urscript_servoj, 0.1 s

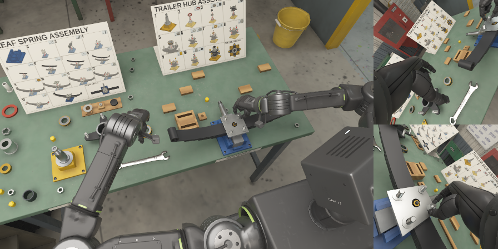R joints 80 44 -93 122 45 -60 58, 480 -54 112, 5 4 -100, 86 51 7, 6, tips 12 27 105, 13 53 106, 6 38 61, -8 35 55, -18 34 50. L joints 105 85 -94 122 89 -63 13, 452 310 233, 0 0 -100, -90 43 0, 45, tips 13 0 104, 13 -79 106, 6 -37 62, -8 -34 55, -18 -33 50. Torso joints 712. Base. Camera 41 323 988, 45 -17 -88, -30 -95 3
servoj([1.3983, 0.7617, -1.6157, 2.1305, 0.7861, -1.0530, 1.0200]) # right
rq_move(237) # right
set_thumb([0.012, 0.027, 0.105]) # right
set_index([0.013, 0.053, 0.106]) # right
set_middle([0.006, 0.038, 0.061]) # right
set_ring([-0.008, 0.035, 0.055]) # right
set_little([-0.018, 0.034, 0.050]) # right
servoj([1.8367, 1.4916, -1.6422, 2.1344, 1.5540, -1.0918, 0.2350]) # left
rq_move(112) # left
set_thumb([0.013, 0.000, 0.104]) # left
set_index([0.013, -0.079, 0.106]) # left
set_middle([0.006, -0.037, 0.062]) # left
set_ring([-0.008, -0.034, 0.055]) # left
set_little([-0.018, -0.033, 0.050]) # left
set_torso([0.712])
set_base([0.000, 0.000, 0.0000])

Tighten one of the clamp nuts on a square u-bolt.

servoj([1.3985, 0.7614, -1.6155, 2.1308, 0.7861, -1.0534, 1.0209]) # right
rq_move(220) # right
set_thumb([0.014, 0.023, 0.105]) # right
set_index([0.012, 0.058, 0.106]) # right
set_middle([0.006, 0.037, 0.061]) # right
set_little([-0.017, 0.034, 0.050]) # right
rq_move(113) # left
set_middle([0.006, -0.036, 0.061]) # left
set_ring([-0.008, -0.034, 0.054]) # left
